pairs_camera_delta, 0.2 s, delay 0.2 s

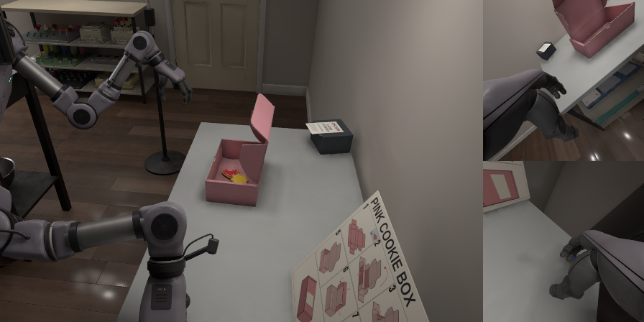R -112 328 681, 1 81 59, 2 59 -81, 60, tips 15 9 125, 24 84 125, 5 84 125, -11 40 66, -27 38 59. L -246 -226 1370, -2 83 56, -97 -14 18, 70, tips 15 -4 124, 24 -89 125, 5 -89 125, -11 -40 66, -27 -38 59. Base. Camera 1506, 2 -83 -56

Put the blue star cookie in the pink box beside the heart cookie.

R: position x=-37 y=+30 z=-56 rotation rx=-1.7 ry=+12.7 rz=+10.5 grip=+1 thumb thumb_x=+0 thumb_y=+0 thumb_z=+0 index index_x=+0 index_y=+0 index_z=+0 middle middle_x=+0 middle_y=+0 middle_z=+0 ring ring_x=+0 ring_y=+0 ring_z=+0 little little_x=+0 little_y=-1 little_z=+1 | L: position x=+0 y=+0 z=+0 rotation rx=+0.1 ry=+0.0 rz=+0.0 grip=-1 thumb thumb_x=+0 thumb_y=+0 thumb_z=+0 index index_x=+0 index_y=+0 index_z=+0 ring ring_x=+0 ring_y=+0 ring_z=+0 little little_x=+0 little_y=+0 little_z=+0 | base forward=+0 left=+0 turn_left=+0.0
